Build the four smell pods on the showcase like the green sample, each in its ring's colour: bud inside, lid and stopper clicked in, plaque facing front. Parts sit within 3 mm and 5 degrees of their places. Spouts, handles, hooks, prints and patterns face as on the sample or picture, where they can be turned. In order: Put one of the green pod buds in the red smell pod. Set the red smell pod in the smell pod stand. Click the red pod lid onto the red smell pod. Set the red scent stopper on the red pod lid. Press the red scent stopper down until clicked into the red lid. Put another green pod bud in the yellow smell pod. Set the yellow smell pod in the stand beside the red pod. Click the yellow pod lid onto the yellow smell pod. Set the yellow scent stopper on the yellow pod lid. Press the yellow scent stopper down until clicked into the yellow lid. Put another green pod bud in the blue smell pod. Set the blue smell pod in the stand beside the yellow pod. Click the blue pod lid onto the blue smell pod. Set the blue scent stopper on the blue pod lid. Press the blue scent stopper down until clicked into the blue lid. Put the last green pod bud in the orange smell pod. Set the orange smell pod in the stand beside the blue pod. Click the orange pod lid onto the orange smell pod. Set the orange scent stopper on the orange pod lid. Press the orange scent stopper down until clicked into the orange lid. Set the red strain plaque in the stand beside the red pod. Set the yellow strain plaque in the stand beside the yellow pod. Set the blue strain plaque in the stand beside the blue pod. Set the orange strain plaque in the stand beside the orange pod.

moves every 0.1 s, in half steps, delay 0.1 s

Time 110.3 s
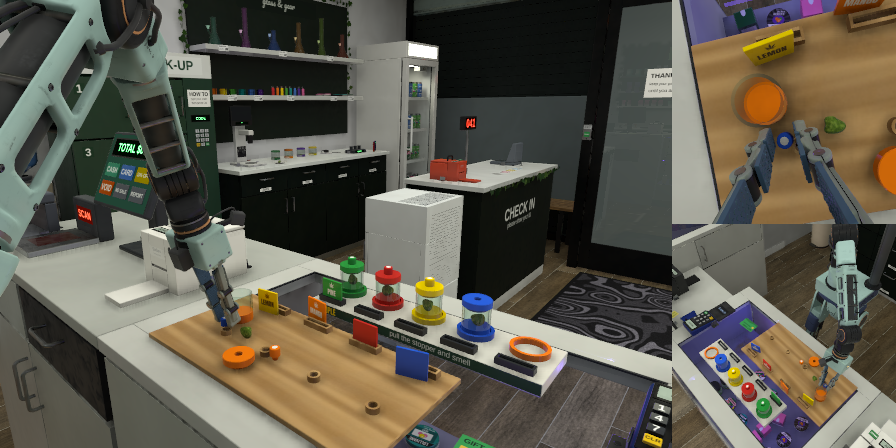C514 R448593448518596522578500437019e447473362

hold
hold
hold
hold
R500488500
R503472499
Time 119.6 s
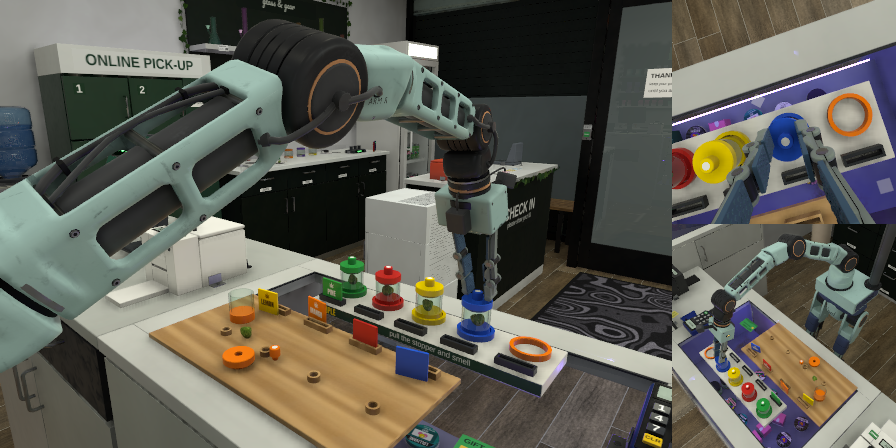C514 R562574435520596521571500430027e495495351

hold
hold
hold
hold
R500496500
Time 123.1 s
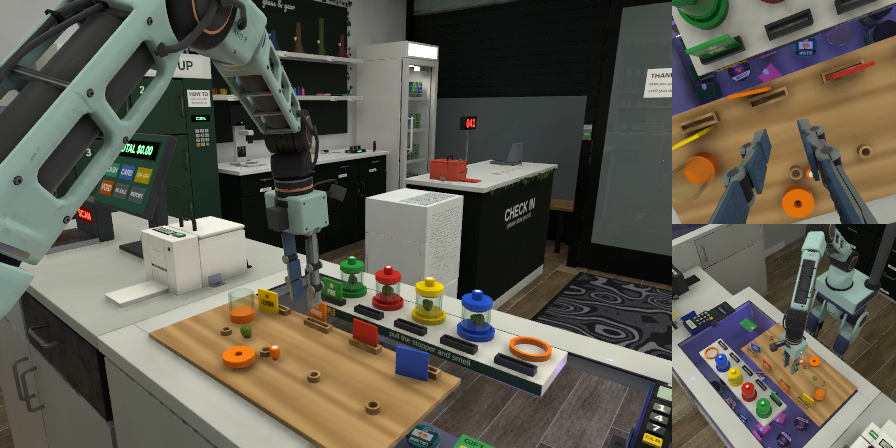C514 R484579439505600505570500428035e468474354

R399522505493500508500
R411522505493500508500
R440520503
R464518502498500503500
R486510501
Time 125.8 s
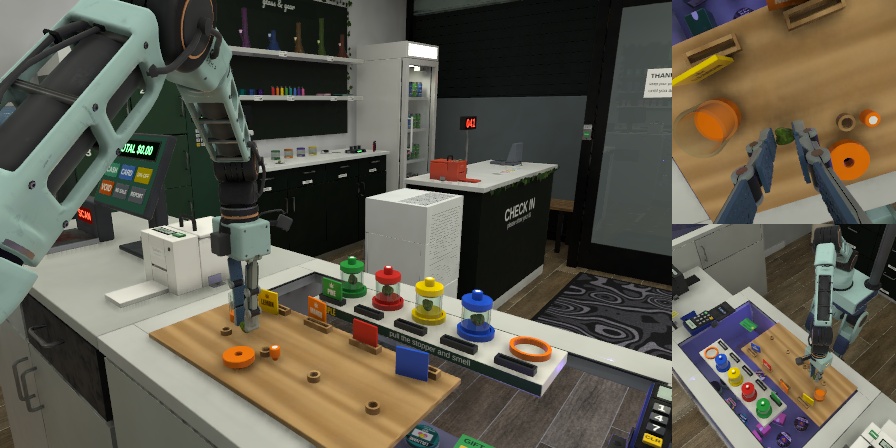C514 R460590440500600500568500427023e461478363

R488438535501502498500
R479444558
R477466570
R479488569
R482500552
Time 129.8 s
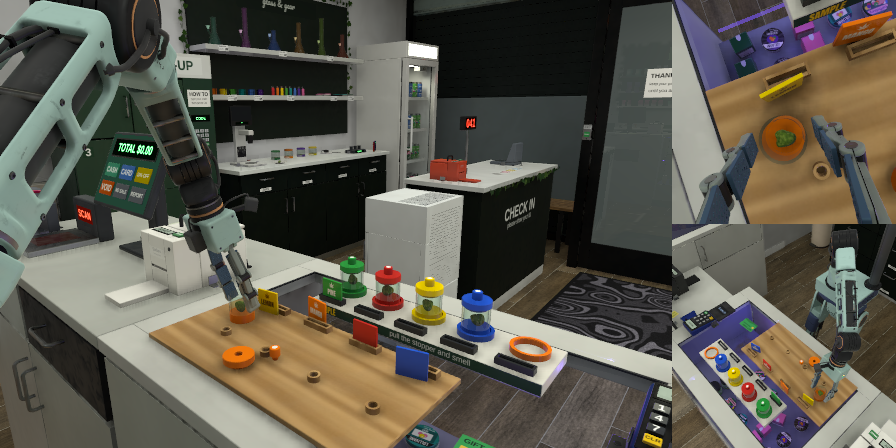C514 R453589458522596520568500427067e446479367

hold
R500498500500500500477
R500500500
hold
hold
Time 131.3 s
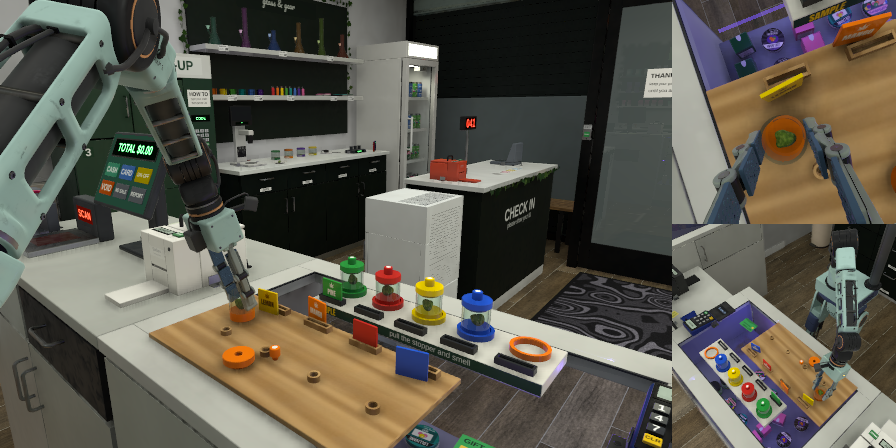C514 R453586458522596520568500427048e446477366

R526438492
R554438484
R578448475498502499500
R596462469
R597476470500502500500
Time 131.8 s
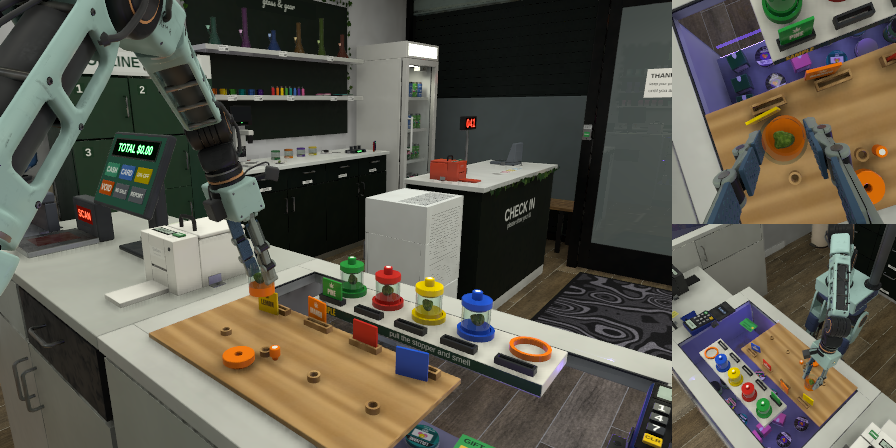C514 R466572453522596520568500426048e450472359

R603484469500502500500
R603488469e546496474
R601490468498502499500
R599490468
R601488468500502500500
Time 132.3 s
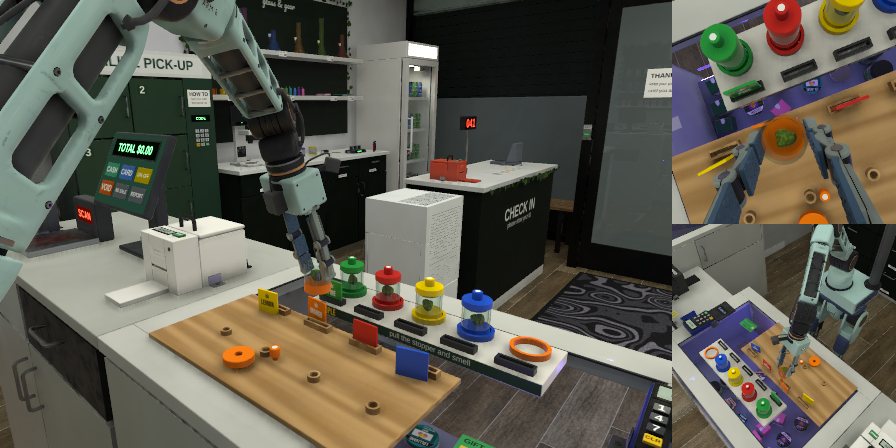C514 R494568445522596519567499425048e461469352

R604488467500504500500
R604488467
R600488469
R603488469501502498500
R603490469
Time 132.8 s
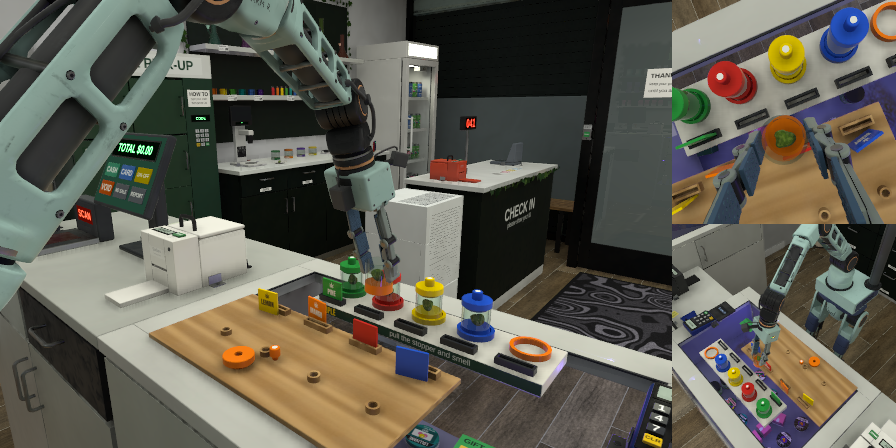C514 R522565436522596519565500424048e471471347

R600490469500502500500
R600488469
R604488467501502498500
R604488467501502498500
R604490467
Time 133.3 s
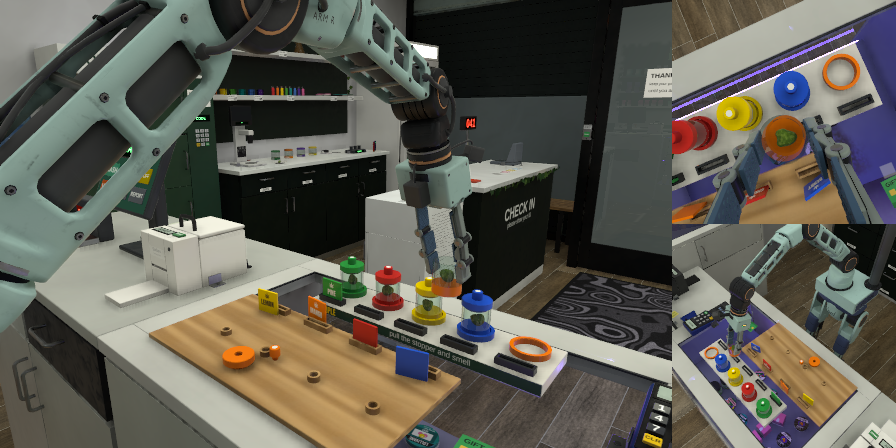C514 R549562428522596519564500423048e483477344

R603496469500504500500
R599514471
R591532473
R569556479499502497500
R546568486
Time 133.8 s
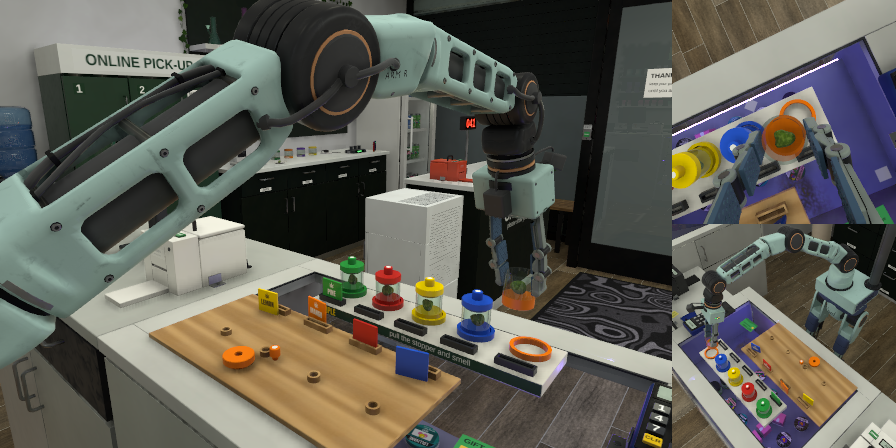C514 R577568419522596518563500422048e498494345

R520560494
R507540497e513514494
R500518500e509506494
Re504502498
hold
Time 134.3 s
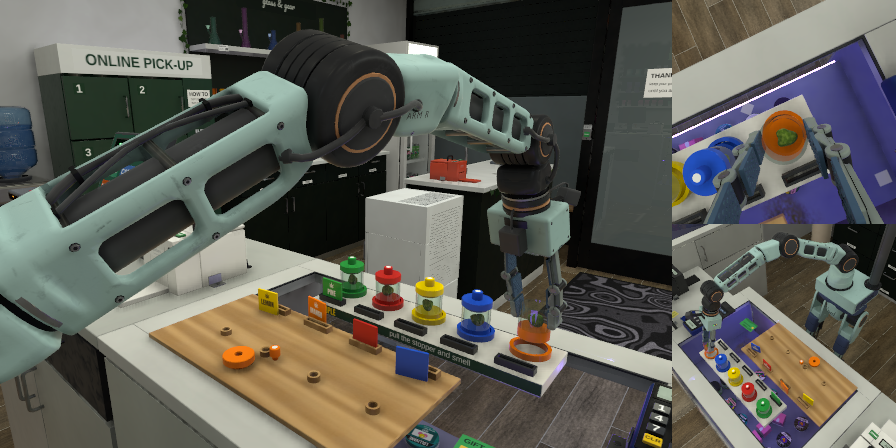C514 R580578418523596518562499422048e501498345

hold
hold
R499512502
R498524503
R498528503
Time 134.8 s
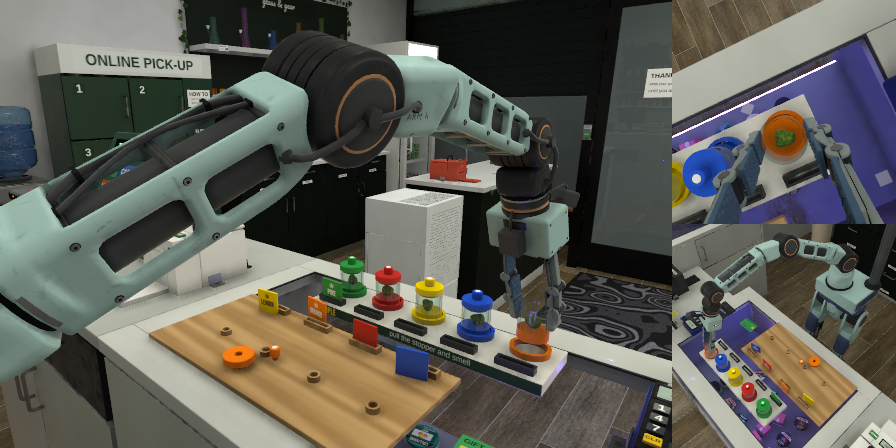C514 R580580418523596517562499422048e502499345

R499524502502500501500
R500520500
R500516500
R500510500
hold
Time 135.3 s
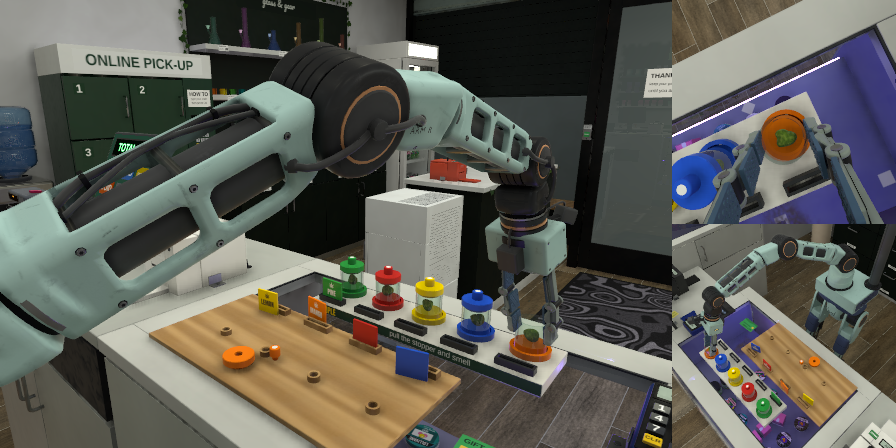C514 R580585419523596518562500422048e503500345

hold
R500502500500500500515
hold
hold
hold
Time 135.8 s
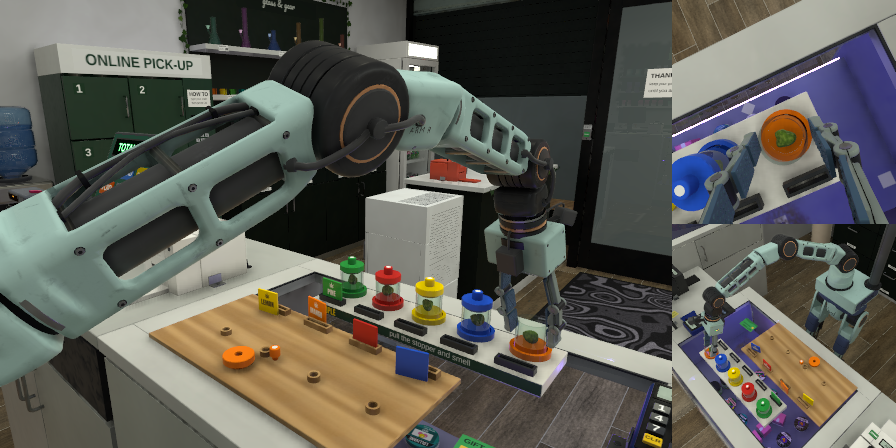C514 R580585419523596518562500422063e503500345

R500490500
R500474500
R500456500
R497446501
R474448501
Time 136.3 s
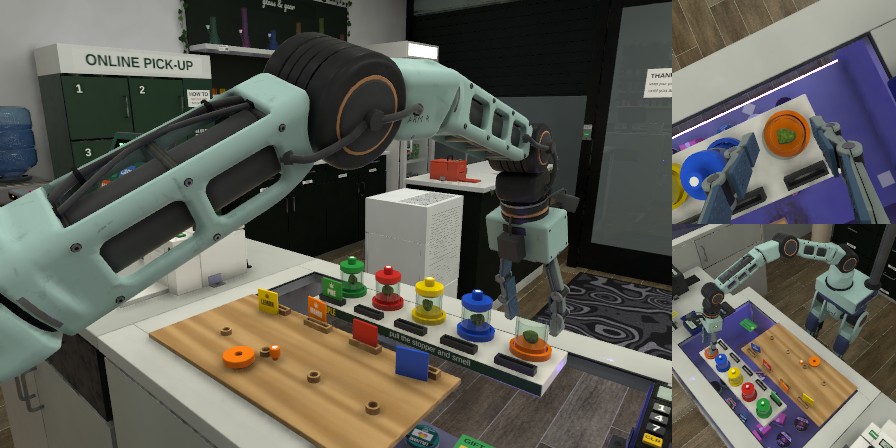C514 R580577419523596518562500422063e501497345

R441456502
R409470499499500502504
R394490497
R389508498
R392514498
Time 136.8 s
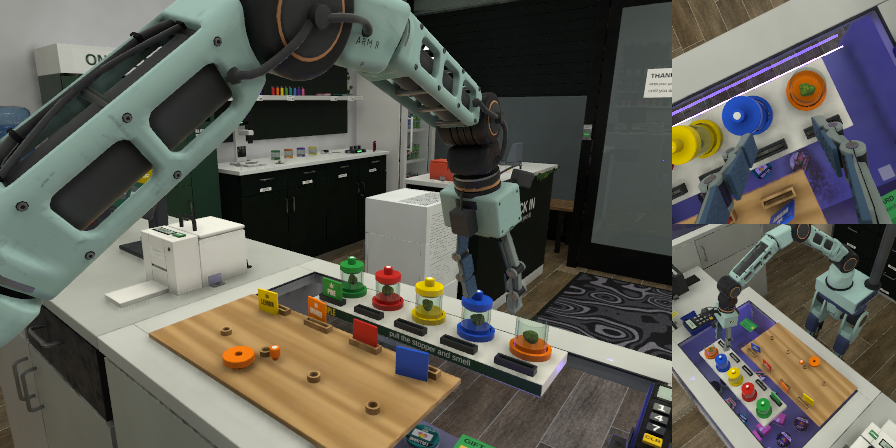C514 R557571418523596518562500422067e488478340

R388516500
R389516498
R392516498
R390516497
R389514498
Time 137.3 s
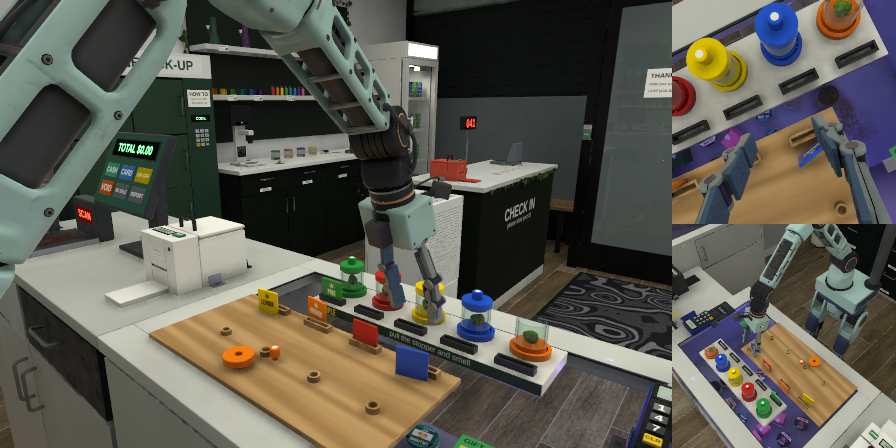C514 R527576418523596518562500422067e472467338

R391514499
R389516498
R389516498
R392516498
R393516499
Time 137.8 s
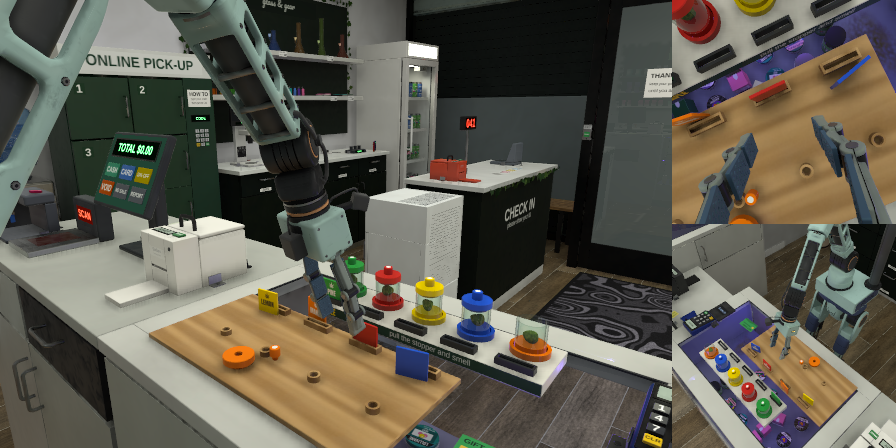C514 R496580418523596518562500422067e458461338

R393514499
R391516499
R395518500e468496506
R402520499e473500510
R421520499
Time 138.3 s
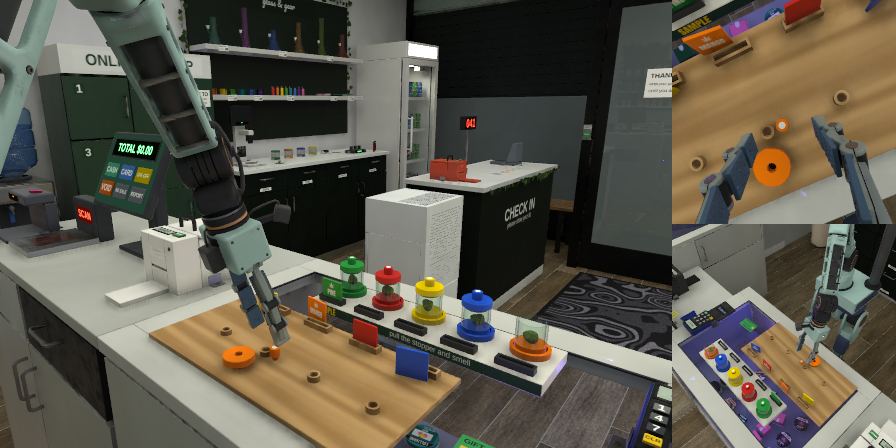C514 R470584418523596518562500422067e449459339

R449518500
R473516498
R491508499
R497502501500500500500
hold
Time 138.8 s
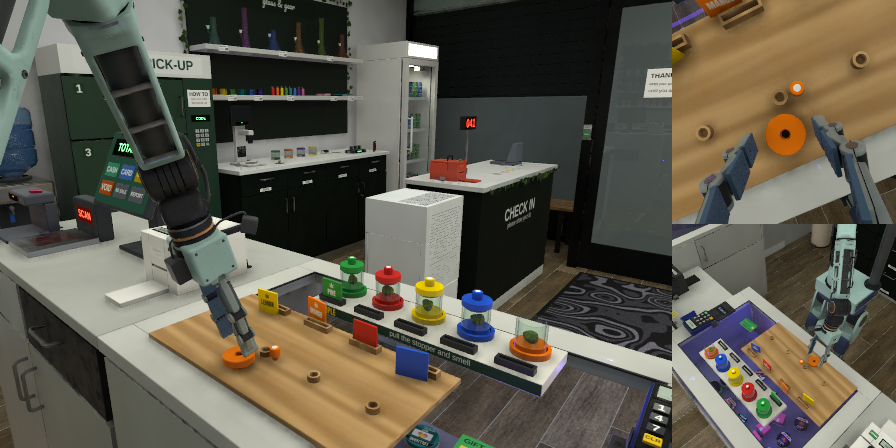C514 R460588417523596518562500422067e445459341

hold
R502506501
R502516501
R502524501
R500526500500498500500
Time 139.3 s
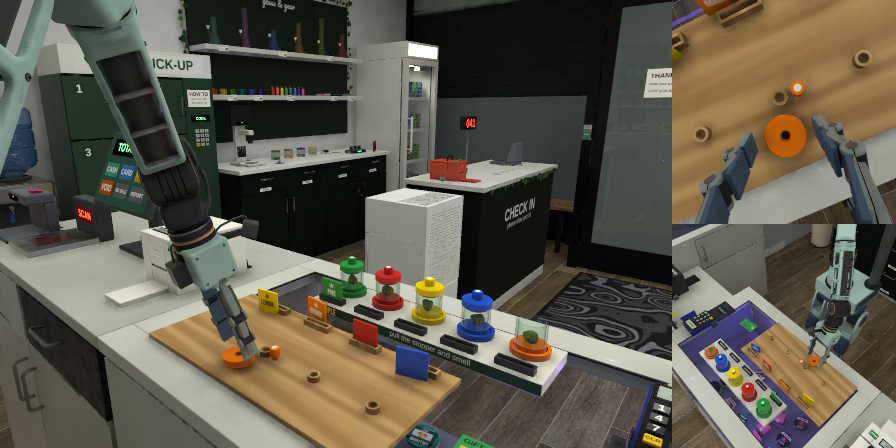C514 R460591418523596518562500422067e445461344

R500522500
R500516500
hold
hold
hold
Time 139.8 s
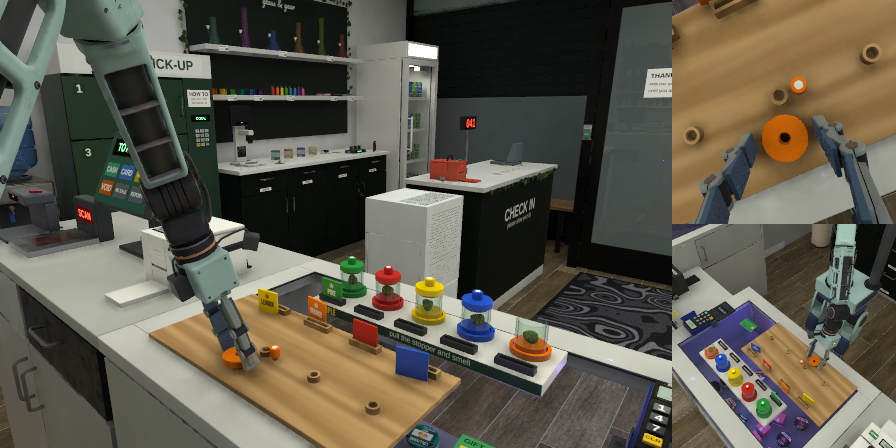C514 R460594418523596518563500422068e445462346

R501500498500500500473
hold
R500500500
hold
hold
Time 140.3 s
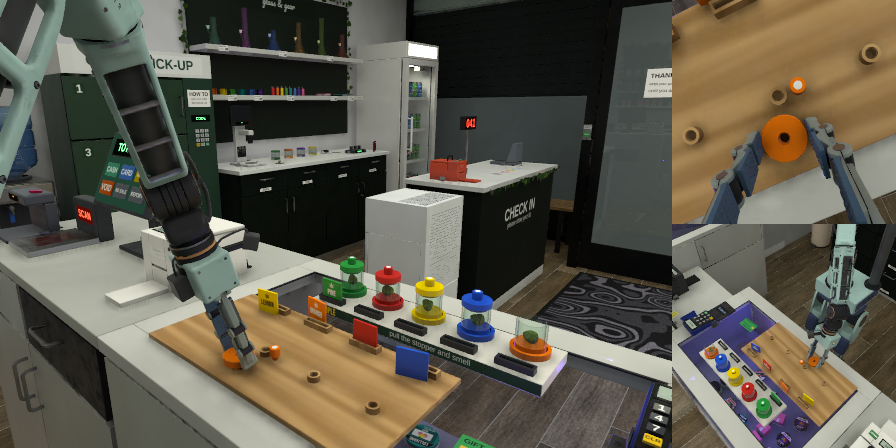C514 R460594417523596518563500422051e445462346

hold
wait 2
R500488500
R504474500
R525464501
R548460501
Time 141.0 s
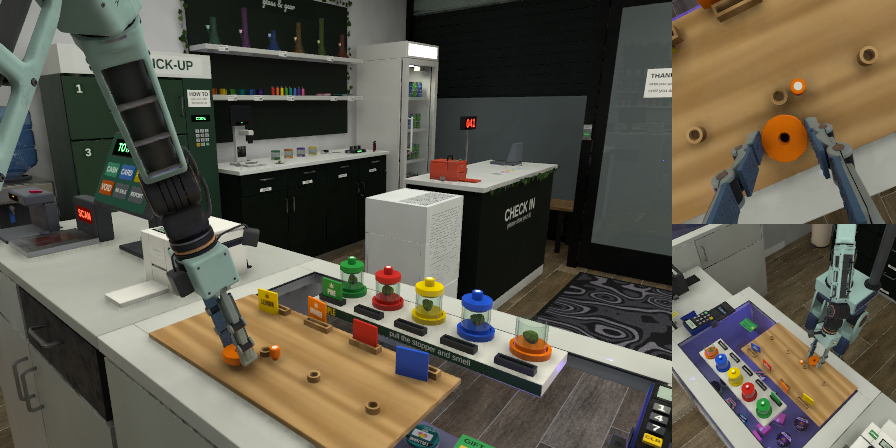C514 R461591417523596518563500422051e446460343

R574466501
R593472500
R604480502
R602486501
R604486502
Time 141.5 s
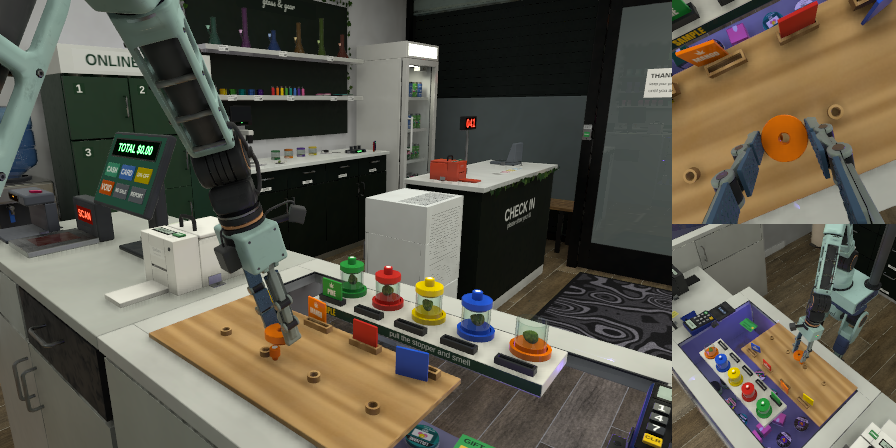C514 R484583418522596518563500422051e455460338

R604486502
R605488500
R602488501
R602488501
R602488501501502498500e552524499
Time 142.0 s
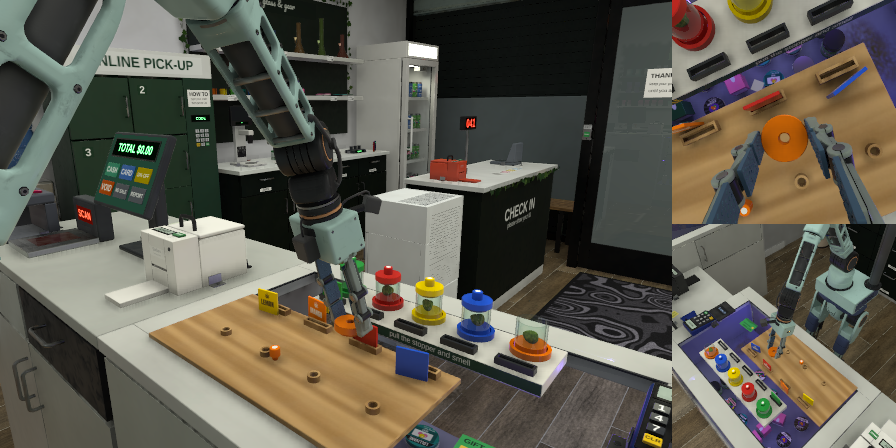C514 R512579418522596518563500422051e468465338

R601488503
R604486502
R602488501
R604488502
R602488501
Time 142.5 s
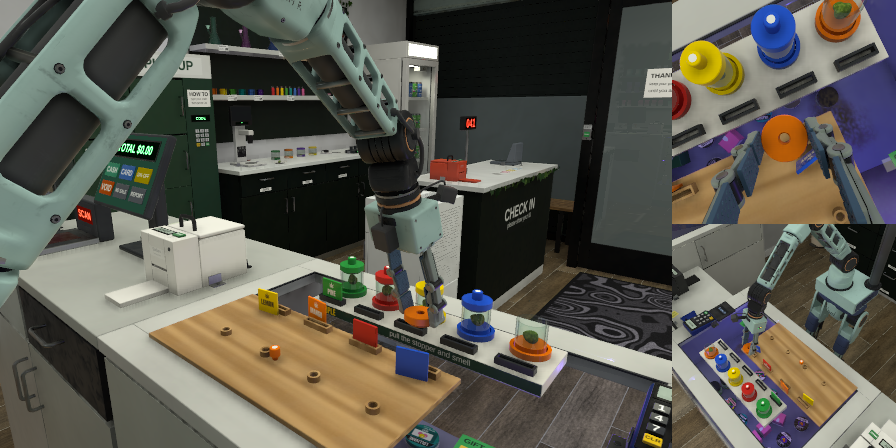C514 R540576418522596518562500422051e482473339

R605486500
R602488501
R601488503
R598490503
R585494502
